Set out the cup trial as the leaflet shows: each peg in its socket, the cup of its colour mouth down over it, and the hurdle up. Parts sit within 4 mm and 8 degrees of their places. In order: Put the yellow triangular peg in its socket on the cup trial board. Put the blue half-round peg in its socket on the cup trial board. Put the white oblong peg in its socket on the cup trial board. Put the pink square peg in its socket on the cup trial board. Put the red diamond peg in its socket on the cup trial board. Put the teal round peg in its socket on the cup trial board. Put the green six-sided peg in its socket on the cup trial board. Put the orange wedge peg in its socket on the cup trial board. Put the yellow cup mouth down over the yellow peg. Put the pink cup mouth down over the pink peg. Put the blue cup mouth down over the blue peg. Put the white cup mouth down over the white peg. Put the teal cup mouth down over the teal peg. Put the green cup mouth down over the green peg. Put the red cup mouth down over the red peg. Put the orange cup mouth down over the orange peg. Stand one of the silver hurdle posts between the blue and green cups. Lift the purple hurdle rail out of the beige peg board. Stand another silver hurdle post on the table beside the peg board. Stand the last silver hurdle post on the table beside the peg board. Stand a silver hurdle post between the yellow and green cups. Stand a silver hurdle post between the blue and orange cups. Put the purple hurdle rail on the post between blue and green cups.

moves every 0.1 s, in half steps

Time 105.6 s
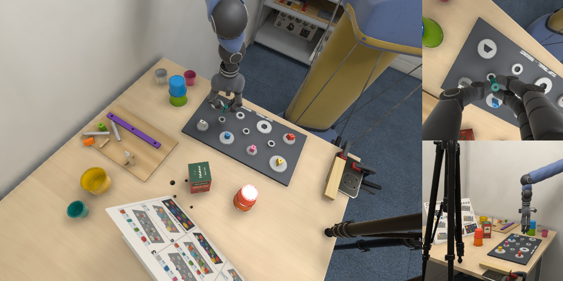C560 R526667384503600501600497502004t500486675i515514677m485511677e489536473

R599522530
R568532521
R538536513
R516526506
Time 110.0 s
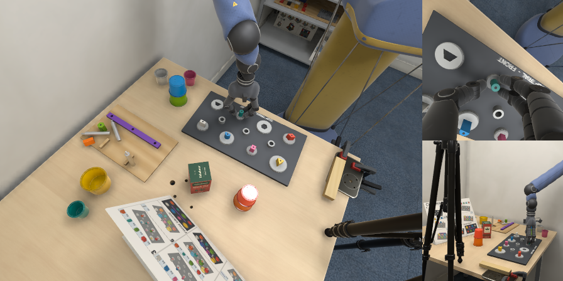C560 R541682389508600501600492502023t500477677i515523678m485522678e487540468

R502484500
R498466500500504500500t500495500i500504501m500505500
R478448496500516500500t500494500i500505501m500506500
R454440493500532500500
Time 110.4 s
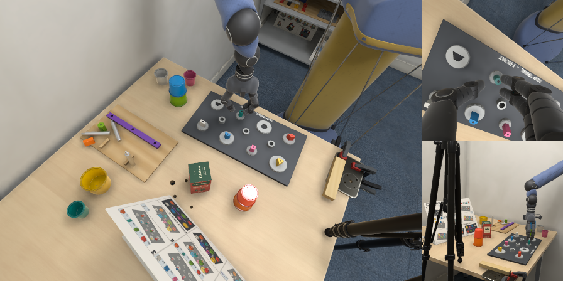C560 R537673388508600500599492493032t500472677i515526678m485526678e488537472

R432456489500548500500i500503500
R416478488500558502500
R410492486500562502500
R412494484500562500500
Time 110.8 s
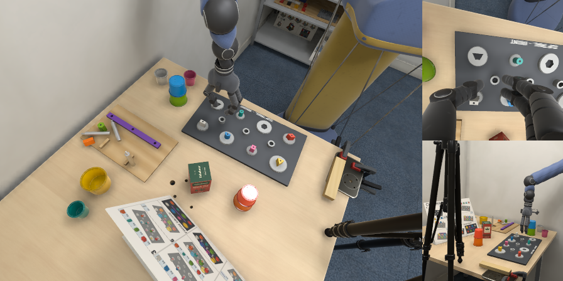C560 R518669385508600497586492450035t500471677i515528678m485528678e490532480

R412494484500562500500
R412494486500562502500e502502512
R412494488500562502500e502506508
R414494486500560502500
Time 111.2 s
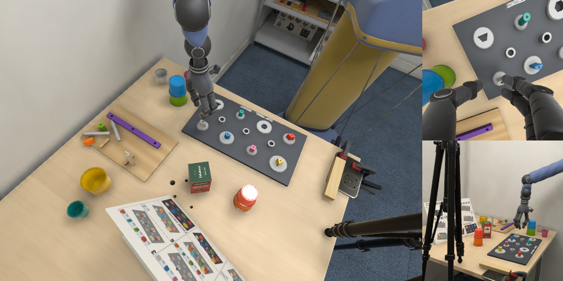C560 R498668382506600494553492416035t500471677i515528678m485528678e491532482

R412496486500560504500
R410494486500562504500
R412494486500562502500
R414494486500560502500
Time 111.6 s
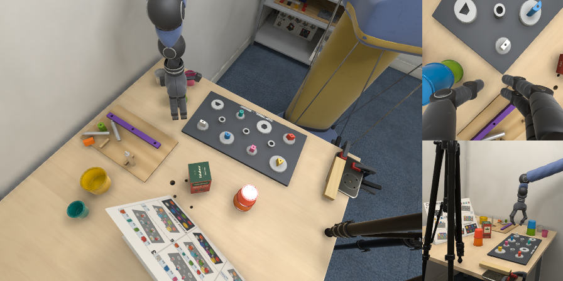C560 R477668378502600493509492401035t500471677i515528678m485528678e490533480

R412494486500560502500
R410494484500562502500
R412494484500562502500
R412494484500562504500e491522466
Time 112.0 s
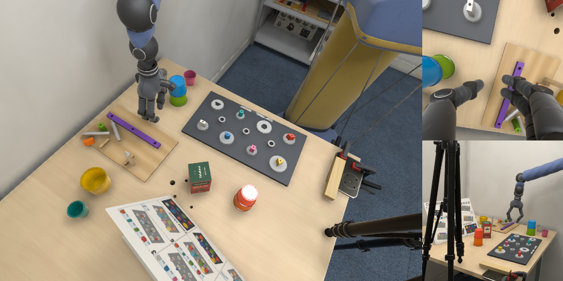C560 R456668374498600493461493408035t500471677i515528678m485528678e489535475

R414492486500562504500
R414492486500562502500
R412492486502562502500
R412494484502560502500
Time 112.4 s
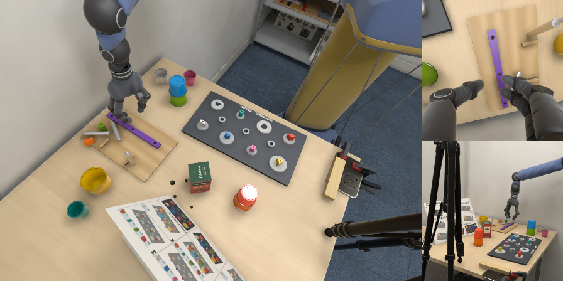C560 R436667371495600495423493436035t500471677i515528678m485528678e487539466

R410494484500562502500
R412496486500562504500
R414498486502560504500
R420502486502556502500
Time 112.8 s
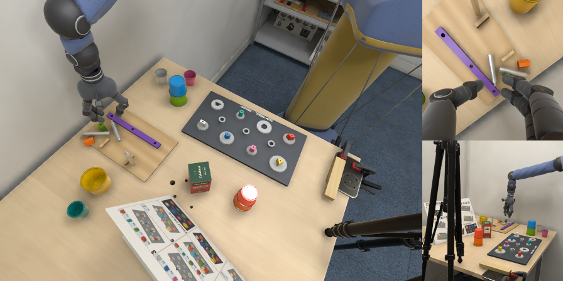C560 R416667367494600498402494479035t500471677i515528678m485528678e486544452

R436514487500546502500
R454524491500532504500e501524428
R476520496502516504500e505520450
R494510500e503518470
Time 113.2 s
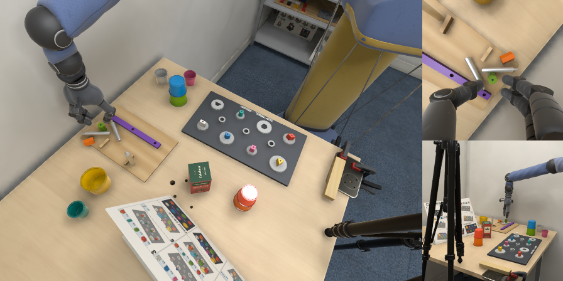C560 R407672366494600500400494500035t500471677i515528678m485528678e486549439

R504508504e502512480
hold
R504498500
hold
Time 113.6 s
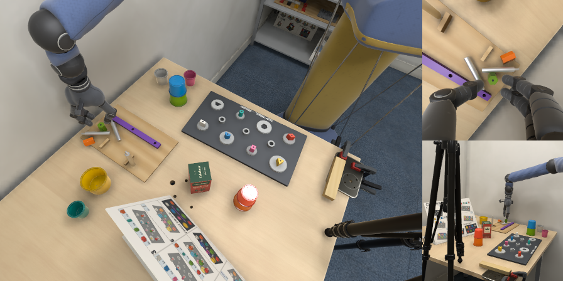C560 R407673366493600500400493499035t500471677i515528678m485528678e486549439

hold
R502496502
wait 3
R504506502498502500500
R504518502498504500500t500505500i500495500m500496500
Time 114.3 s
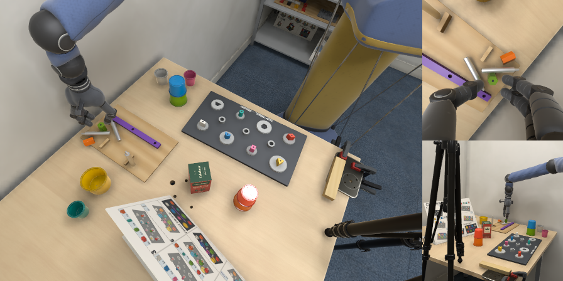C560 R407674366493600500400493500035t500471677i515528678m485528678e486549439

R504526504500504500500t500511500i500489500m500489500
R504528502t500503499i500497499m500498499
R504522500t500503500i500497500m500498500
R504514502t500501500i500499500m500499500
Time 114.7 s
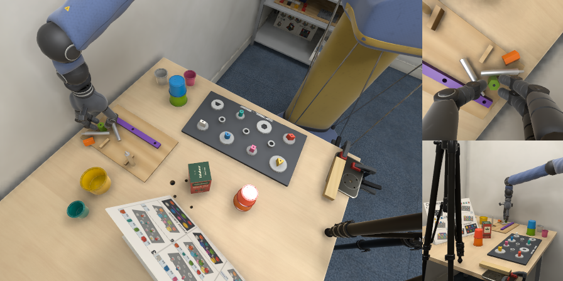C560 R407680366493600500400493501023t500477676i515522678m485523678e486552437

Rt500506498i500495499m500495499
Rt500503500i500497500m500498500
Rt500500501i500499500
R504496500t500503499i500497499m500498499
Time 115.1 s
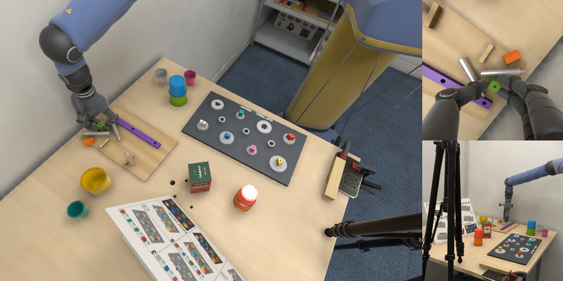C560 R407681366493600500400493501019t500479677i515520678m485521678e486552437

Rt500508497i500494498m500494498
Rt500510496i500493498m500493498
R502494504i500493498
R504486508t500509497i500493498m500493498
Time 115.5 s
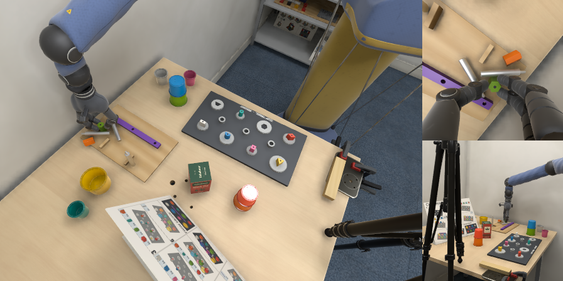C560 R407681366493600500400493501015t500481676i515518678m485519677e486552437

R504478512
R504472510
R508468504
R528454503500494500500
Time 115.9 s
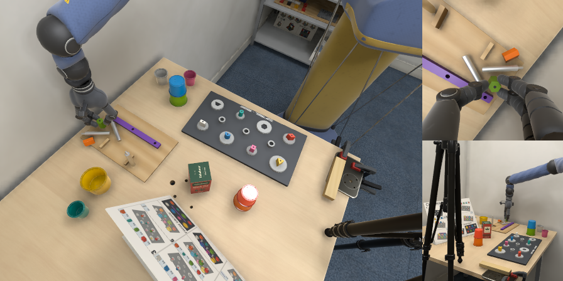C560 R408676367493600500400493501015t500481676i515518678m485519677e486550441

R552444503500486500500
R574454507500480500500
R592472508500474498500
R604486508500472498500
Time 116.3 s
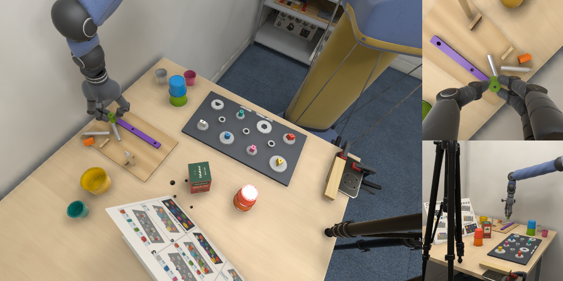C560 R423667368492600499401492487015t500481676i515518678m485519677e486543455

R614494506500470498500
R622498508500466496500
R628498509500464496500
R630496509500464498500
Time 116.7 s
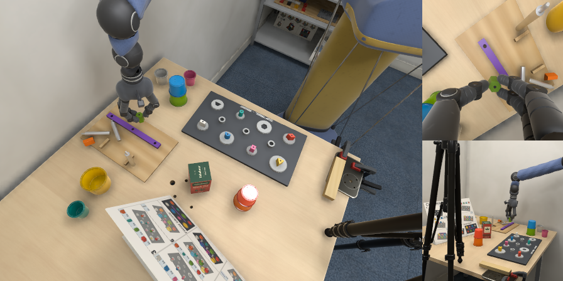C560 R449667370493600497408492462015t500481676i515518678m485519677e487538467

R628496509500466498500
R630498509500464496500
R630498509500464496500e502500516
R630498507500464496500e500504514
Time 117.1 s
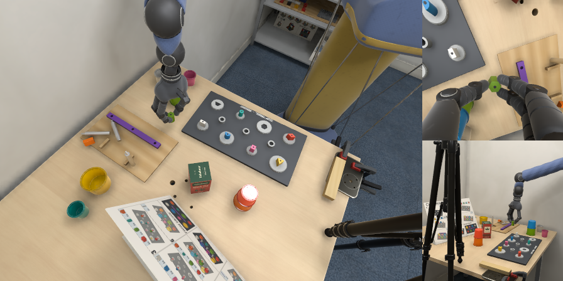C560 R477666372493600495421492439015t500481676i515518678m485519677e489535474

R628498507500466496500e500504506
R630496507502464498500
R628498509502464498500
R630498509500464496500
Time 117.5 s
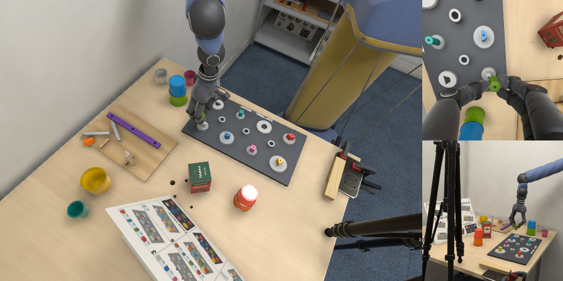C560 R505666373495600494441492420015t500481676i515518678m485519677e489536474

R630498509500466496500
R628496507500466498500
R628498507502464498500
R626498508502464498500
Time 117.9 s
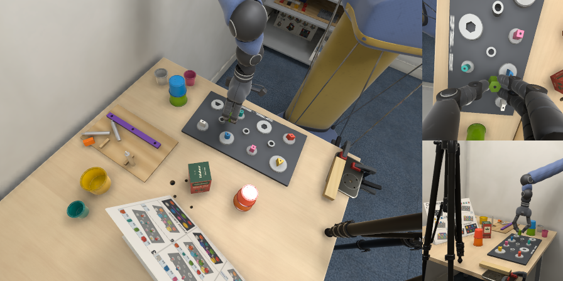C560 R534666375498600493465493407015t500481676i515518678m485519677e487539466

R628500507500466498500
R622510510500468498500
R610522508502470500500e494540420
R578534506502478500500e499534432
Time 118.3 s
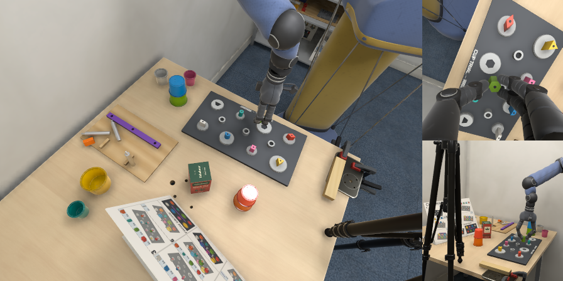C560 R560669376499600493489493401015t500481676i515518678m485519677e486548450

R546538503500488498500
R520528504500494498500
R506514504
R502506502
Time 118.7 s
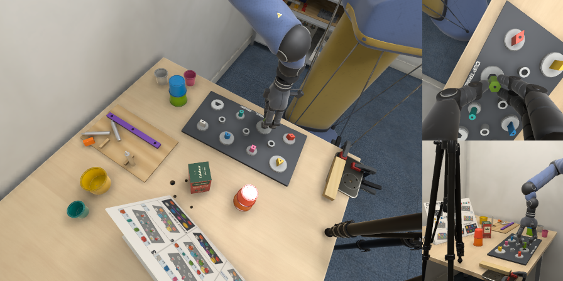C560 R566676377500600493495493400015t500481676i515518678m485519677e486552443

R502502500
R504500500
hold
R502498500
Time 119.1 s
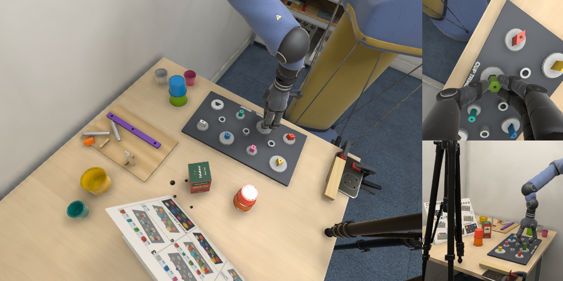C560 R566677376500600493495493400015t500481676i515518678m485519677e486552443

hold
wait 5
R504498504
R504500506498498502500
R504504504498496502500
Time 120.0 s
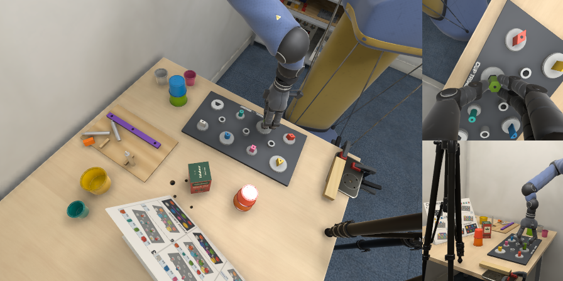C560 R566677377500600493496493400015t500481676i515518678m485519677e486553443

R502506502
R502508502
R502508502
R504508502
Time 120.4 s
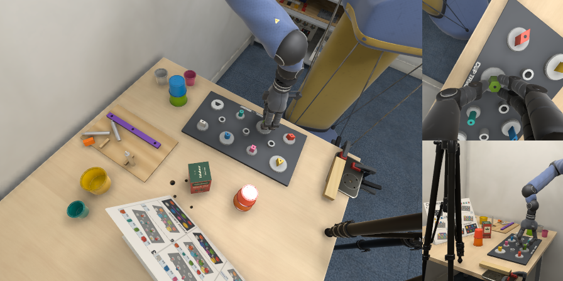C560 R566679377500600493497493400015t500481676i515518678m485519677e486553443

R504508502
R502508500
R500508500
R502496502
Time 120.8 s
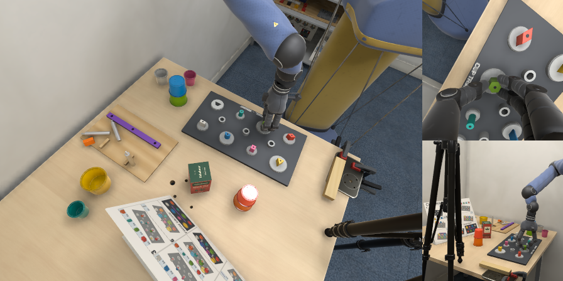C560 R566681377500600493497493400015t500482676i515518678m485519677e486554443

hold
hold
hold
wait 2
R502496500t500507497i500495498m500495498
